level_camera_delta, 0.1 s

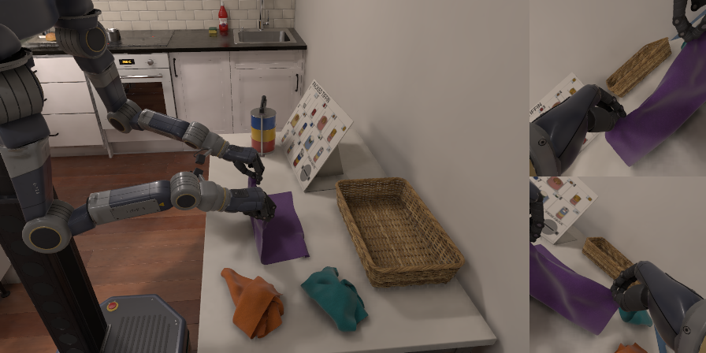R -2 625 744, 41 90 13, 86 -43 27, 0, tips 16 48 121, 23 55 124, 6 55 124, -10 43 56, -22 42 51. L -22 654 962, 43 90 -6, -89 44 13, 0, tips 16 -61 116, 24 -50 124, 5 -41 118, -10 -43 56, -22 -42 51. Base. Camera 1604, 0 55 83, 100 0 0

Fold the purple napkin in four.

R512502500500500497500t500509496i499494498m500495497r500499500l500500500 L511496501499500496500t504488492i495513493m500501499r500500500l500500500 B500500500
